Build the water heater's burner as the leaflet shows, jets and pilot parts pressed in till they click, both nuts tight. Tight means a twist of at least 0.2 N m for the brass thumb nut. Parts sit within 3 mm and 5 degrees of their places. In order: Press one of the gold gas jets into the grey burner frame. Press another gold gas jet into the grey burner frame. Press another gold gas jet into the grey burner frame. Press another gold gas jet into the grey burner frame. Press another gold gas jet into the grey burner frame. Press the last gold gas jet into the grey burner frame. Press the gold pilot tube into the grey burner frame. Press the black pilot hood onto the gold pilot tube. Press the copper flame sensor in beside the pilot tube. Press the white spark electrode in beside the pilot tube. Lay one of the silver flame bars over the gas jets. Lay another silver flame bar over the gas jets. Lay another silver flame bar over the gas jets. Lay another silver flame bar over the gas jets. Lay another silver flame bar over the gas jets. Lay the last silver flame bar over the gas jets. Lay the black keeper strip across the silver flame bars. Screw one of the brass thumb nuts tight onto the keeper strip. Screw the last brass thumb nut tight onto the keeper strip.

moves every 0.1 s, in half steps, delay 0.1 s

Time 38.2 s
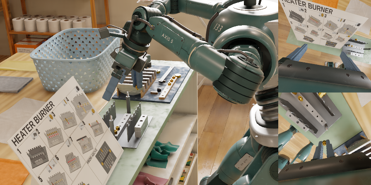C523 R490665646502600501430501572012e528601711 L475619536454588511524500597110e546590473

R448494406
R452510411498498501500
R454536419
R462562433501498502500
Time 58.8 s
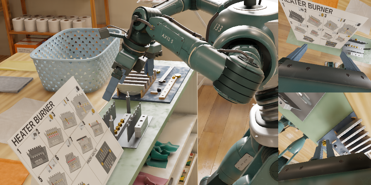C523 R501664672501600500431501572012e552603729 L475619536454588511524500597110e546590473

R450472405
R450474407498498501500
R450478407e426482428
R451492409
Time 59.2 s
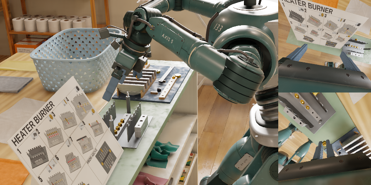C523 R491659656501600501430501572012e534600716 L475619536454588511524500597110e546590473

R449514410501498502500
R455542420
R465572438
R477592459
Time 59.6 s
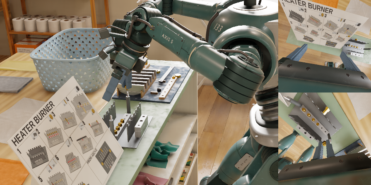C523 R480663636501600501430500571012e520600700 L475619536455588511524500597110e546590473

R486598477498498501500e482544472
R492588490e492542484
R497568497e497536491
R500544500e498524494
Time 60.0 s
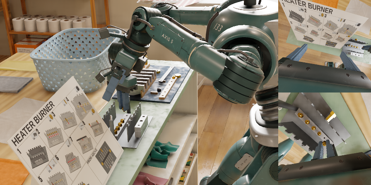C523 R478682631501600500429501570012e516609693 L475619536454588511524500597110e546590473

hold
hold
hold
hold
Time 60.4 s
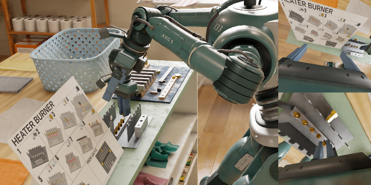C523 R478685631501600500429500570012e516612692 L475619536455588511524500597110e546590473

R500502500
R502504499
R502508499
R502510499
R500510500
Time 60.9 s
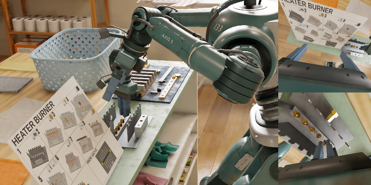C523 R478686631501600500429500570012e516613692 L475619536454588511524500597110e546590473

R500510500
R500510500
R500510500
R500508500
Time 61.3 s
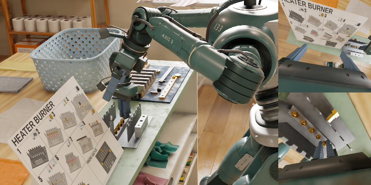C523 R478688631501600500429500570012e516614692 L475619536455588511524500597110e546590473

R501506502502500499500
R501508502
R501510502
R501512502
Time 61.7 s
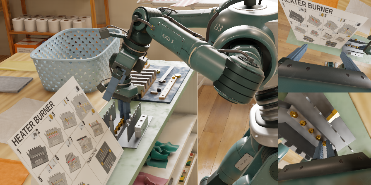C523 R478689631501600501429500570012e515614692 L475619536454588511524500597110e546590473

R501514502
R501518502
R501520502
R503520501
R503522501
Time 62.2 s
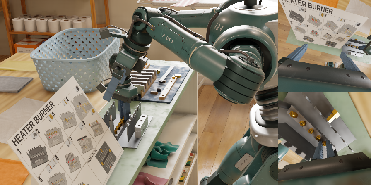C523 R478689631501600501429500570012e515615692 L475619536454588511524500597110e546590473

R503524501
R498500501500500500500
R501500502
hold
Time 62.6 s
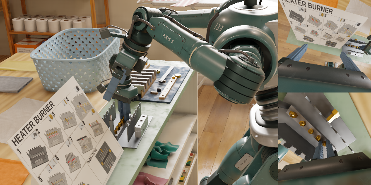C523 R478690631500600501429500570012e515615692 L475619536454588511524500597110e546590473

hold
hold
hold
R503498501
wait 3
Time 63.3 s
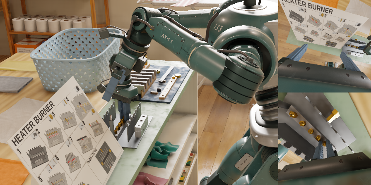C523 R478690631500600501429500570012e516615692 L475619536455588511524500597110e546590473

hold
R500500500
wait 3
R500500500500500500510
R500500500500500500509
hold
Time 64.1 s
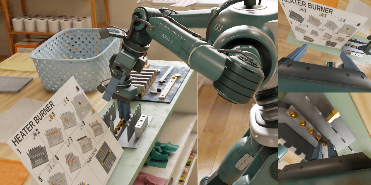C523 R478690631500600501429500570020e515615692 L475619536455588511524500597110e546590473

R500500500
R500492500
R503470501
R503444503
R505418507499502498500
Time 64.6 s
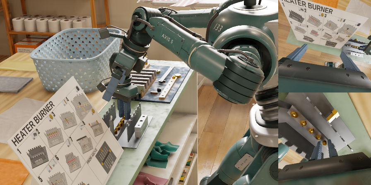C523 R478687631500600501429500570021e516614692 L475619536455588511524500597110e546590473

R508404516
R517400530e521442537
R526408550
R538432571
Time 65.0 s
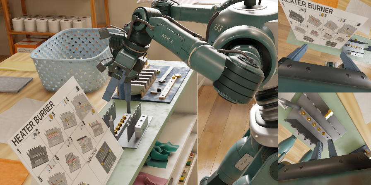C523 R480669634501600500430500571021e518604697 L475619536455588511524500597110e546590473

R546460588500502500500
R551488597
R552510598
R552522600e582510571
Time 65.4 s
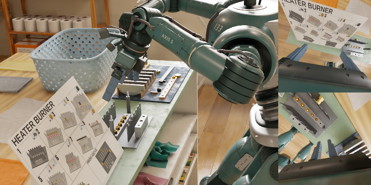C523 R489659651500600500430500572021e530600713 L475619536455588511524500597110e546590473

R550524601502502499500e589508566
R552524600
R553524602
R552524600
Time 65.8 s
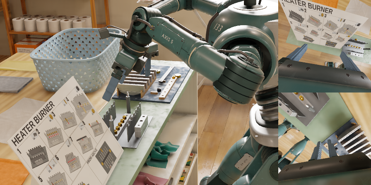C523 R498663669500600500431500572021e549602727 L475619536455588511524500597110e546590473

R552524600
R552524598502502499500
R552524600
R552524600
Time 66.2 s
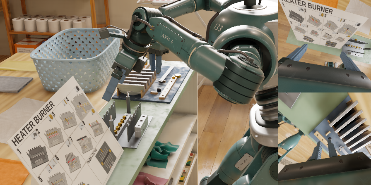C523 R511668692500600500431501573021e571606735 L475619536455588512524500597110e546590473

R554526600
R554528600501502497500
R551534597
R546544588
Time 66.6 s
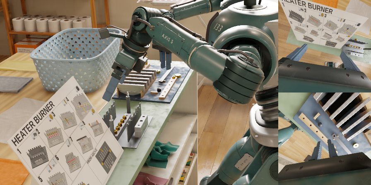C523 R522674713501600500432501573021e591608736 L475619536455588511524500597110e546590473

R538554571
R523552543
R509542520
R502522506
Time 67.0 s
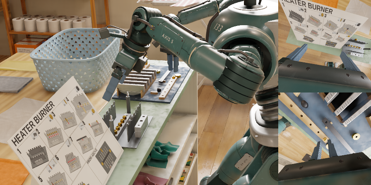C523 R529684727501600499432501573021e600609735 L475619536454588511524500597110e546590473

hold
R499500498
R499500498500502500500
hold
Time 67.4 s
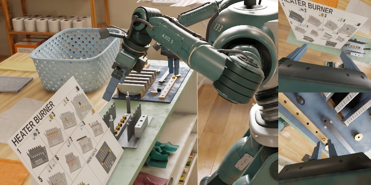C523 R530686728501600500432501573021e600609735 L475619536454588511524500597110e546590473

hold
R499510498
R499520498
R499522498
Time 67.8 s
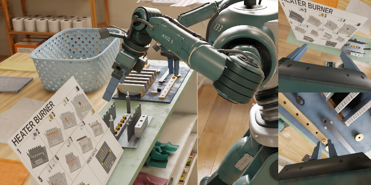C523 R530688727501600500433501574021e599609735 L475619536455588511524500597110e546590473

R500518500
R500510500
hold
hold
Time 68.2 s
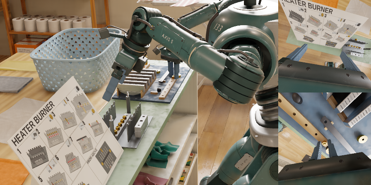C523 R529691727501600500433501574021e598609736 L475619536455588511524500597110e546590473

hold
R500500500501500502479
hold
hold
hold
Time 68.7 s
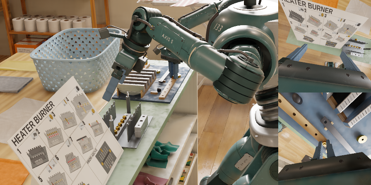C523 R529691727500600500433500574012e598609736 L475619536454588511524500597110e546590473

R500488500
R499468498
R491446486
R481432464
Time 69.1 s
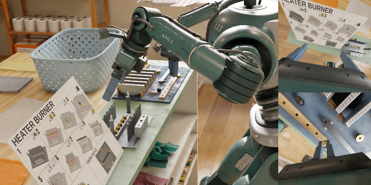C523 R529687727501600500433500574012e599609735 L475619536455588511524500597110e546590473

R465434438
R454450419
R448464406
R446468400498498501500e410490504 Le502500499
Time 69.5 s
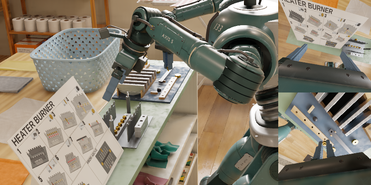C523 R522675714501600501433500574012e594609736 L475619536454588511524500597110e546590473

R446470400
R445468403500498500500
R446470400
R446470400498498501500
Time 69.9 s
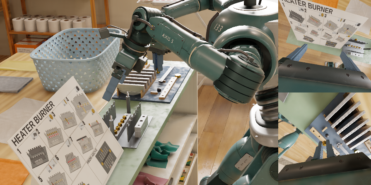C523 R511668693501600501432500573012e574606736 L475619536454588511524500597110e546590473

R447470402498498501500e400480468
R448470402e398478457
R447468402498498501500e401474448
R446468400
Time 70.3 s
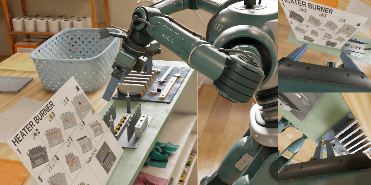C523 R500662673501600501431500572012e552602729 L475619536454588511524500597110e546590473

R447468402
R449470403500498500500 L500500500
R449482403
R450504407
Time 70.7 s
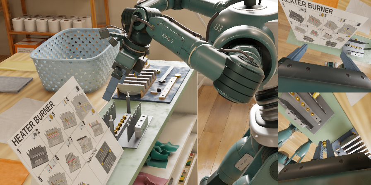C523 R488655653501600501430500571012e533598716 L475619536454588511524500597110e546590473

R458540424498498501500e445516434
R471576449e463532454
R482602474e477544472
R492610488
